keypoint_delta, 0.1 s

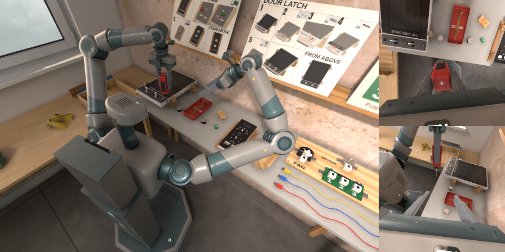R 83 510 739, -62 71 33, 47 0 88, 80. L -129 522 800, 0 100 0, 92 0 -39, 42. Base. Camera 1654, 0 72 69, 100 0 0

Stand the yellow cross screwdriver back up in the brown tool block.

R500500500500500500500500500 L500499500491500503509500495 B500497498
